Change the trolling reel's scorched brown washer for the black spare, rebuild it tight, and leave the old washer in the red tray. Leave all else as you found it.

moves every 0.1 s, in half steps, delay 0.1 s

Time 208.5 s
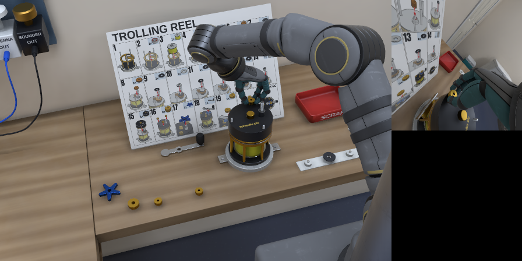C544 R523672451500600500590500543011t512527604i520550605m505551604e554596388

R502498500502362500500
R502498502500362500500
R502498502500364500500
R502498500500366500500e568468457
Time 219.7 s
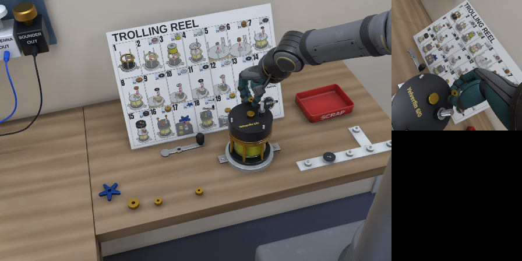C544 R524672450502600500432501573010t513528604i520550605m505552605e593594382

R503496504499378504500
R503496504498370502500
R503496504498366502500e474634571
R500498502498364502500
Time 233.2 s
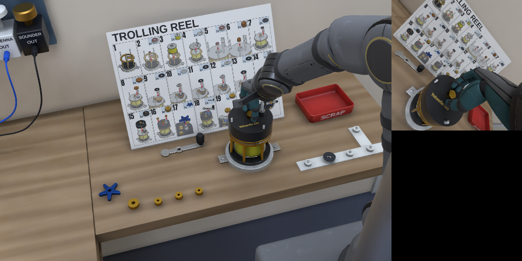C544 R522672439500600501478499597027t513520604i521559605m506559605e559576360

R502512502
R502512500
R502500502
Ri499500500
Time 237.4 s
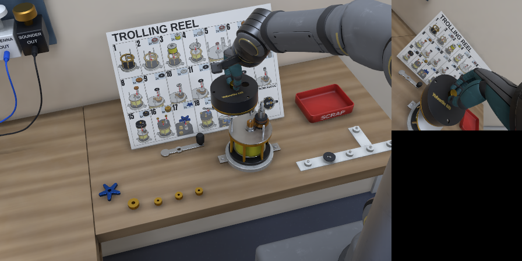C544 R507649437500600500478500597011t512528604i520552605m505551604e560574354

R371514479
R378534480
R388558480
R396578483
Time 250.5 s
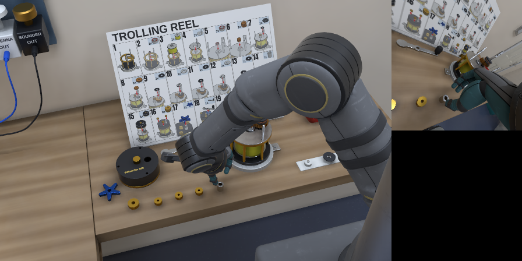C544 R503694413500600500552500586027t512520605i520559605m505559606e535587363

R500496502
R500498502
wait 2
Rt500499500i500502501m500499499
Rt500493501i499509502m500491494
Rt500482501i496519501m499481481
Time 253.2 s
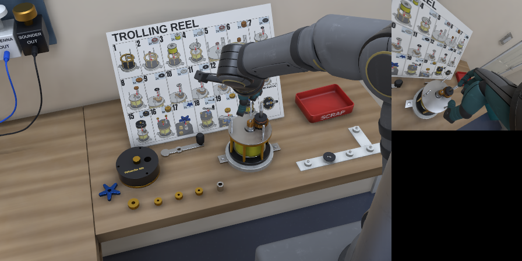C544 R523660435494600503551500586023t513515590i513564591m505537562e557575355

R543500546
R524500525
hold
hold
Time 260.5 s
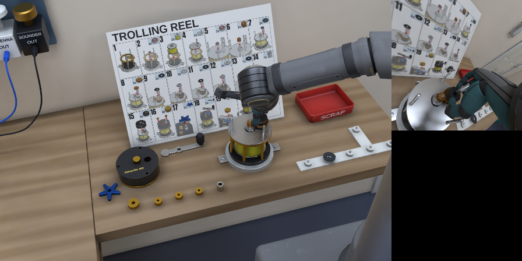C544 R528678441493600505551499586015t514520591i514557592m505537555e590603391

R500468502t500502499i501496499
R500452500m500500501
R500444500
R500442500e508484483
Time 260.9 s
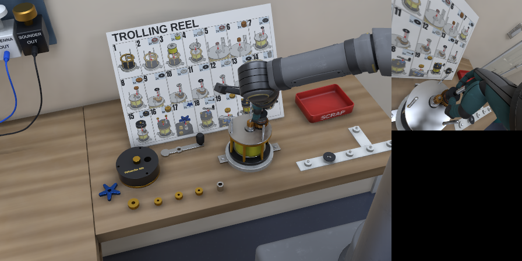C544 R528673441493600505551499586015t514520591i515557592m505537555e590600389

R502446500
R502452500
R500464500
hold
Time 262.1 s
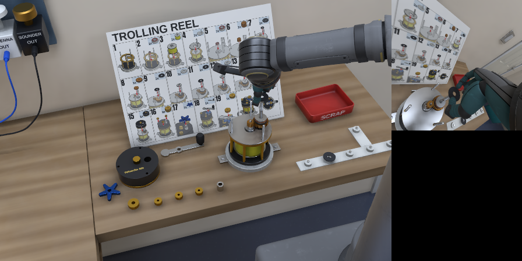C544 R528662441493600505551499586015t514520591i515557592m505537556e592597386

R531498518500486500500
R542500522500480500500
R548504525500476500500e554514480
R548508525500474500500
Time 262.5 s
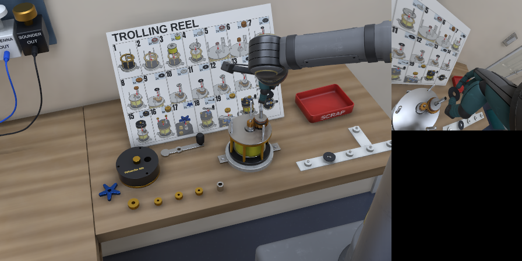C544 R533662443493600504544499590015t514520591i515557592m505537556e598598383

R546516525500474500500
R542524522500472500500
R535534519500472500500
R529542516500472500500
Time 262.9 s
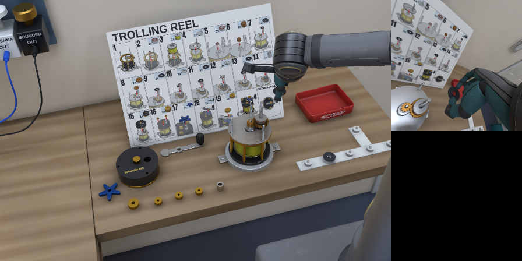C544 R541665447492600503529500596015t514520591i515557592m505537556e606602380

R522548513500474500500
R518550509500476500500e528532498
R513552508500476500500
R513554508500476502500
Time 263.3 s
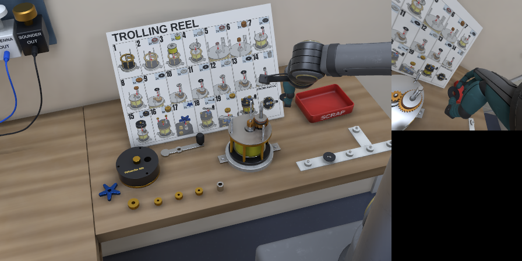C544 R545673449492600502514500599015t514520591i515557592m505537556e610607379

R513554508500476502500
R513554508500476500500
R513554506500476500500
R513554508500476500500
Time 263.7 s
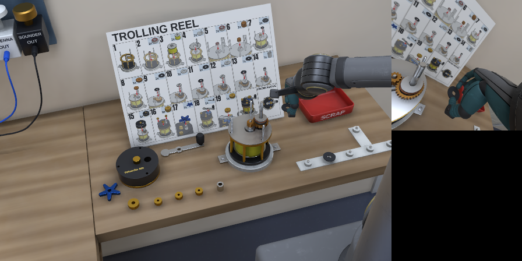C544 R546681450491600500502500600015t514520591i515557592m505537556e613610379

R513554508500476500500
R513552508500476500500e516534502
R513550506500476500500
R511550506500478500500
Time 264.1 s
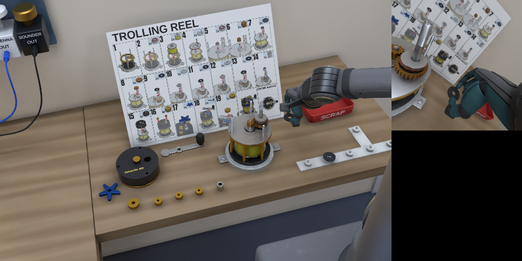C544 R549692452492600499486500599015t514520591i515557592m505537556e616617380

R507550505
R505552503
R502554502
R502552500
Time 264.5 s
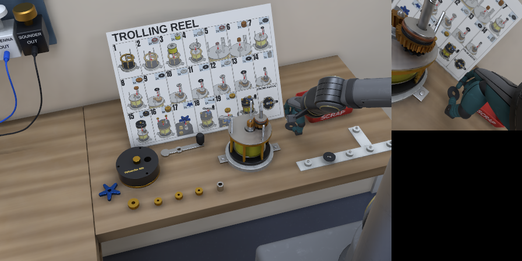C544 R550700452492600498478500597015t514520591i515557592m505537556e616622382

R500542500
R500530500
R500518500
R500508500
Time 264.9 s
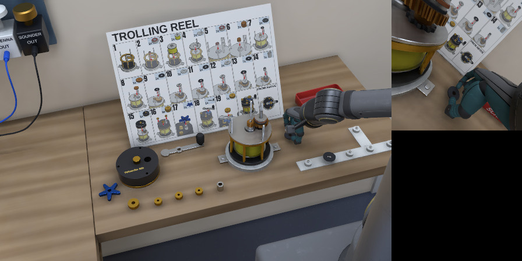C544 R550707452492600498478500597015t514520591i515557592m505537556e616625383

hold
hold
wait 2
Rt500501500i500498499
Rt501500500i500499500
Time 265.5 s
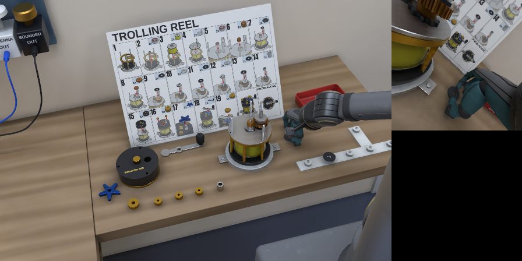C544 R550708452492600498478500597015t514520591i515557592m505537556e616626383

Rt500499500i500501500
Rt500498500i500502500
Rt499497500i500503500
Rt499493500i499508500m500500503
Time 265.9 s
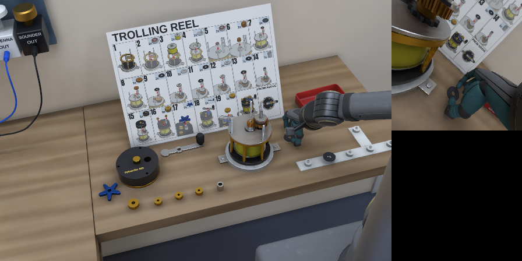C544 R550708452492600498478500598017t514518591i514559592m505537556e616626383

Rt499495499i499507499m500500505
Ri499505499m500500505
Rm500500504
hold
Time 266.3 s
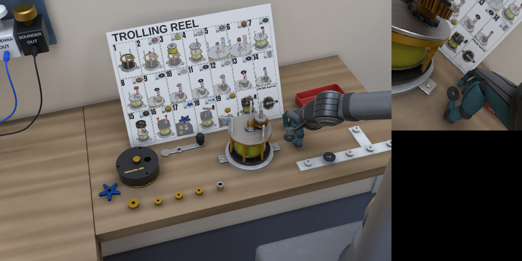C544 R550708452492600498478500598025t513513590i513565591m505537561e616626383

R500492500
R500476500
R500452500500504500500
R500428500500512500500e500460486
R498406498500522500500e497450482
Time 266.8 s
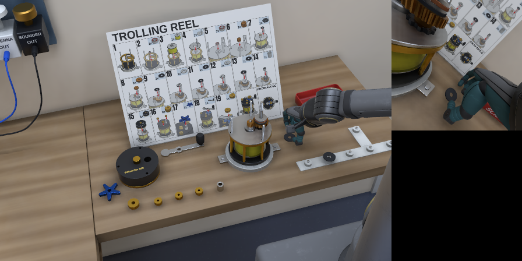C544 R550705452492600498478500598025t513513590i513565591m505537562e616623382

R496390499498532500500e493442481
R495378497498540500500e485436482
R493374497500542500500
R491374495500544500500
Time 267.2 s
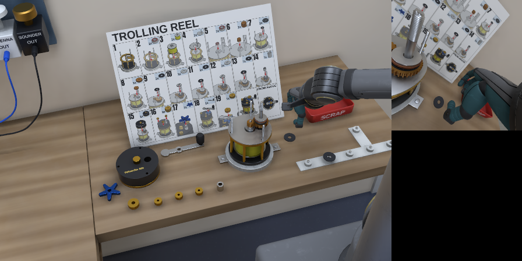C544 R550685452491600500498500600025t513513590i513565591m505537562e614612379

R489376494500544500500
R476392487500544500500e459444498
R454416477500544500500e447452512
R430446464500544500500e431460527
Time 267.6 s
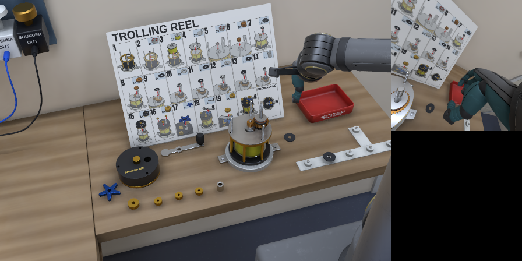C544 R547665451491600502523500597025t513513590i513565591m505537562e608601377

R410472453500544500500e415466537
R410488451500538498500e413474539
R425496459500530498500
R451500473500520500500
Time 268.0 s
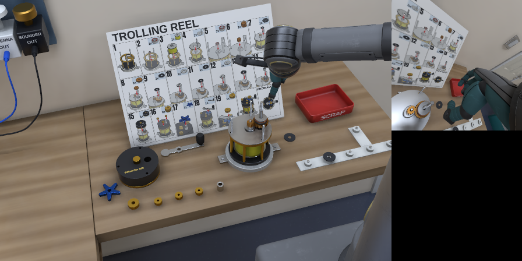C544 R533660443492600504546500589025t513513590i513565591m505537562e595596383

R476500487
hold
hold
hold
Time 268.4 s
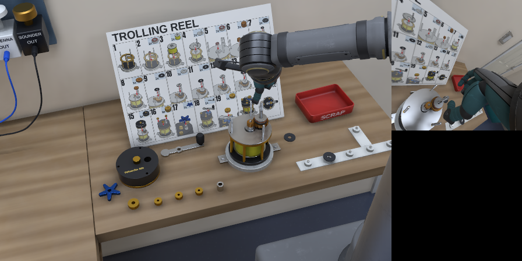C544 R528660441492600505552500586025t513513590i513565591m505537562e591596385

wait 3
R500514500
R500532500
R500556500
R500574500498500500500e493526523
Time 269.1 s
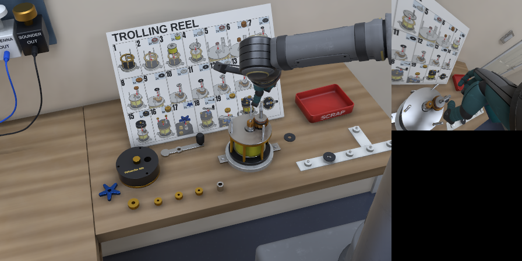C544 R528664441493600505552500586025t513513590i513565591m505537562e591597386

R500578500e494528525
R502572500e494528525
R502552500e494520517
R502536500
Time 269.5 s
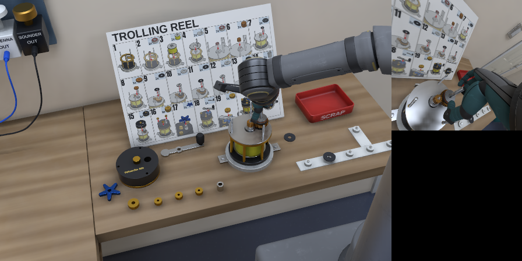C544 R528676441492600504552500586025t513513590i513565591m505537562e590601390

R500518502
hold
hold
Rt500501500i500497500
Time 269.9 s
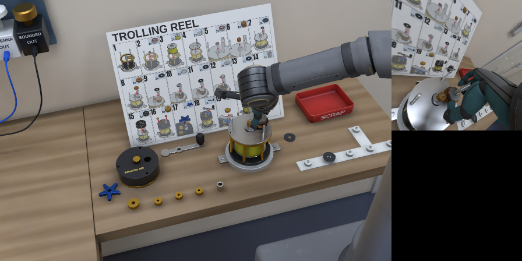C544 R528679441492600504552500586025t513513590i513565591m505537562e589602391

Rt500503500i500495500
Rt501504500
Ri501495500
Ri501495500
Rt500502500i500495500
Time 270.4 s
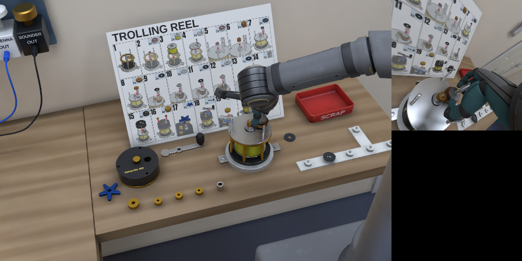C544 R528679441492600504552500586018t514517590i514559591m505537562e589602391

Rt500502500i500495500
Rt500504500i500495500
Rt500504500i500500499
Rt501504500i500501499
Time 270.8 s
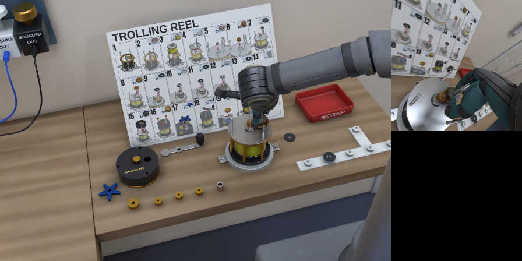C544 R528679441492600504552500586014t514520590i514556592m505537562e589602391

Rt500501500i500497499
Rt500502499i501494498m500500499
Rt500504498i501491497m500500497
hold
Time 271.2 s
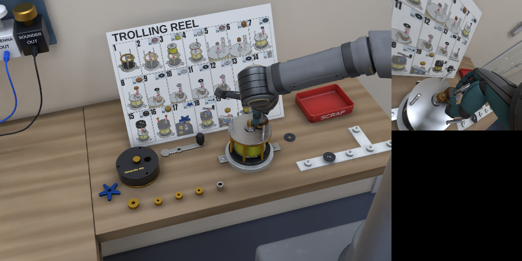C544 R528679441492600504552500586013t514521591i514556592m505537561e589602391

Rt500505498m500500497
Ri501492497m500500497
hold
Rm500500497
hold
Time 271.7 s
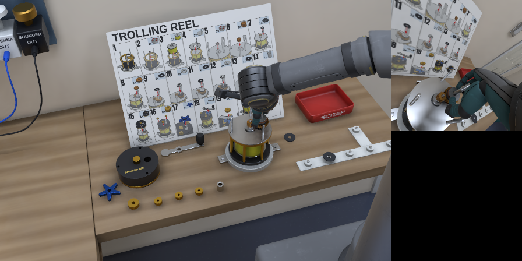C544 R528679441492600504552500586013t514521591i514556592m505537556e589602391

hold
R500488500m500500498
R500474500
R500458500
R500448500m500501498
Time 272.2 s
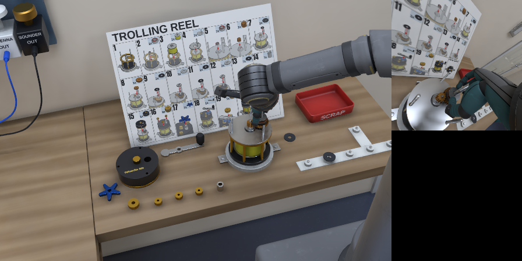C544 R528676441492600504552500586013t514521591i514556592m505537554e590601389

R500442500
R500442500e508484485
R500446500
R500456500
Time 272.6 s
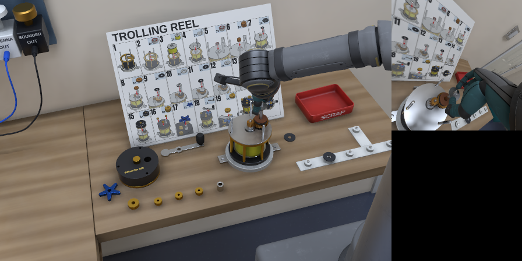C544 R528668441492600504552500586014t514521591i514556592m505538553e590598387

R502472502
R502486502
hold
R500498500
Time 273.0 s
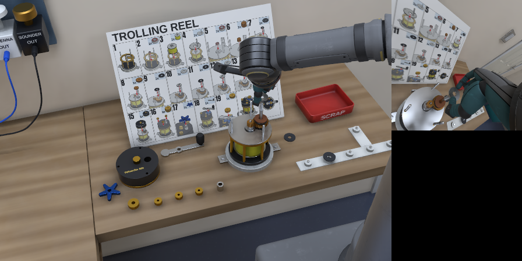C544 R529662441492600504552500586014t514521591i514556592m505538552e591596385

hold
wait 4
R488500498
R473500494
R458500488
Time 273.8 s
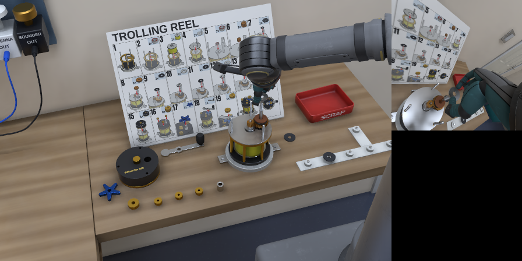C544 R527662440492600504552500586014t514521591i514556592m505538552e590596386

R452498487
R447498486e461506520
R445500486e459508520
R445500486e458510518
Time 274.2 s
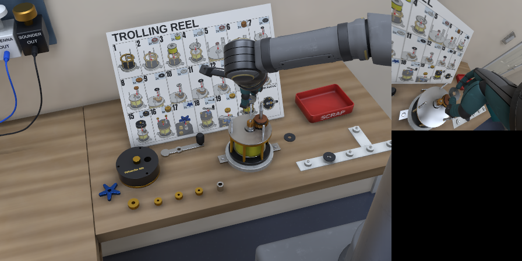C544 R519662438492600504552500586014t514521591i514556592m505538552e583597389

R447500486e456508515
R447502486e456508515
R447504486e454510515
R447512486
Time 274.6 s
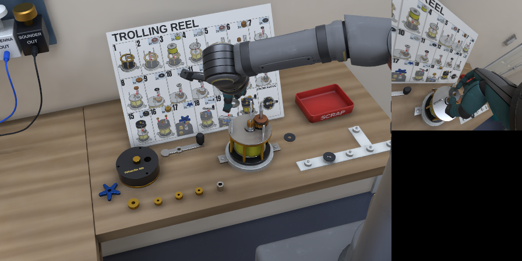C544 R511662436493600504552500586014t514521591i514556592m505538552e577598391

R452520487
R458530488
R466540489
R473546492
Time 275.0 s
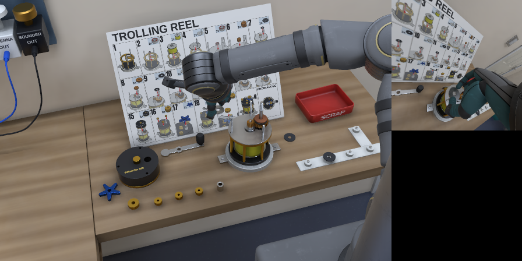C544 R502666434493600504552500586014t514521591i514556592m505538552e568601394

R479550495
R483552496e478528515
R485554496500498500500e480530515
R485552496e478532515
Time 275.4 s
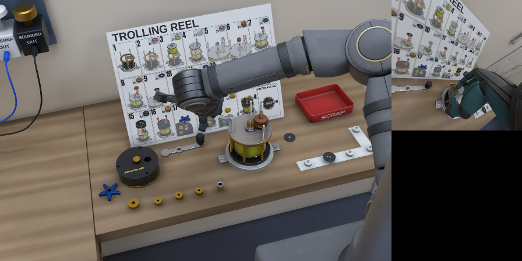C544 R498675433493600504552500586014t514521591i514556592m505538552e564605397

R483552494
R485552494
R485554494
R485554496
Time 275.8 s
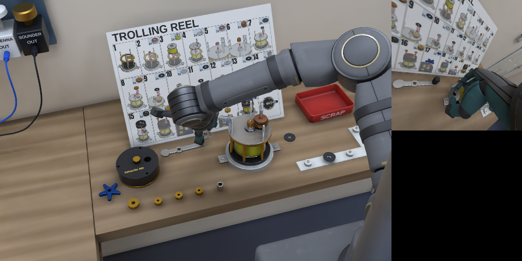C544 R495684432493600504551500586014t514521591i514556592m505538552e560610399

R485554496
R485552496e475534510
R487554496e477536510
R490554498e481536509
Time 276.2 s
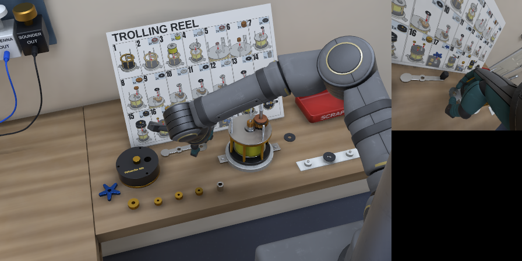C544 R492693431493600504551500586014t514521591i514556592m505538552e556615400

R494554499
R498554500
R502552500
R502542500
